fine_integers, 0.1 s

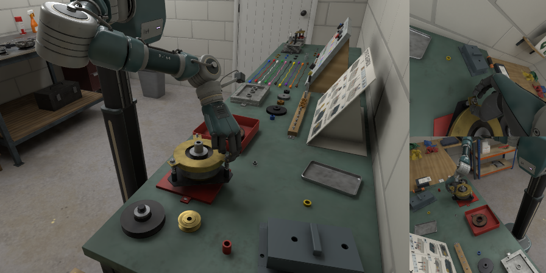R 505 -272 122, 0 0 -100, 77 -64 0, 21, tips 15 29 125, 24 65 126, 6 65 126, -10 40 64, -22 39 59. Base. Camera 713 -848 534, -37 78 -51, 91 42 -2
50496,-27219,12232,-28404,-13394,52,2131,1536,2870,12464,2382,6463,12568,638,6539,12572,-995,4012,6369,-2162,3938,5904,0,0,0

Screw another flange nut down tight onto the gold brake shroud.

50467,-27343,12274,-23818,-20340,-11,2129,1544,2849,12384,2385,6533,12572,636,6546,12569,-995,4008,6513,-2085,3900,5945,-7,2,0
